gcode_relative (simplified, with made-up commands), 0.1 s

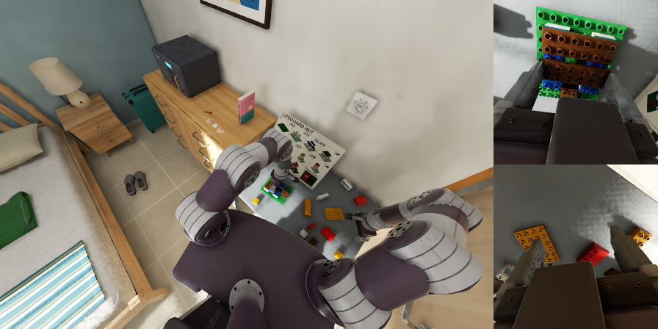R 379 -372 79, -1 1 -100, -95 -31 0, 94. L 455 52 59, 1 0 -100, 98 -20 1, 89. Base. Camera 6 28 937, 48 23 -85, 43 -90 0

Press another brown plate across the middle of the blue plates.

T2 G91 G1 X0.0 Y0.0 Z0.0 A0.0 B0.0 C0.0 S77.9
